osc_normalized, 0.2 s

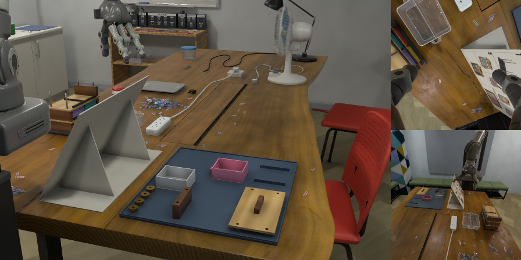R 586 -52 316, 1 0 -100, -54 -84 0, 116, tips 0 -71 176, 30 125 157, 0 68 178, -30 125 157. Base. Camera -765 -787 609, 89 30 -35, 32 -95 0

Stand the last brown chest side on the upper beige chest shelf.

[-0.183, -0.209, 0.045, 0.003, -0.002, -0.129, -0.52, 0.000, 0.000, 0.000, 0.000, 0.000, 0.000, 0.000, 0.000, 0.000, 0.000, 0.000, 0.000, 0.000, 0.000, 0.000]
